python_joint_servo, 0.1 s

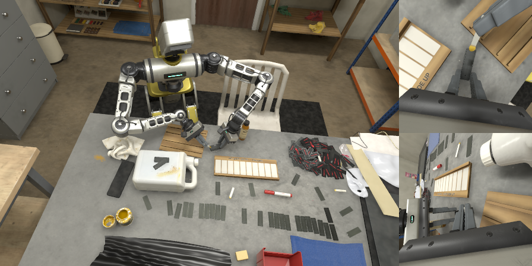R joints 71 20 -94 118 22 -63 120, 417 95 766, 58 55 -61, 7 -77 -63, 1. L joints 78 60 -87 110 -86 68 -38, 414 189 736, 2 -34 -94, -100 -8 0, 23. Torso joints 243. Base. Camera 1090 -158 1848, -56 18 -81, 25 97 4
right.servo_j([1.246, 0.352, -1.639, 2.060, 0.390, -1.091, 2.102])
right.gripper.move(0.001)
left.servo_j([1.355, 1.048, -1.526, 1.928, -1.505, 1.192, -0.659])
left.gripper.move(0.023)
torso.move(0.243)
base.move(0.000, 0.000, 0.000)

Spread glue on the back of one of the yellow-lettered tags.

right.servo_j([1.247, 0.306, -1.638, 2.026, 0.402, -1.121, 2.096])
right.gripper.move(0.000)
left.servo_j([1.354, 1.048, -1.526, 1.925, -1.504, 1.190, -0.662])
left.gripper.move(0.000)
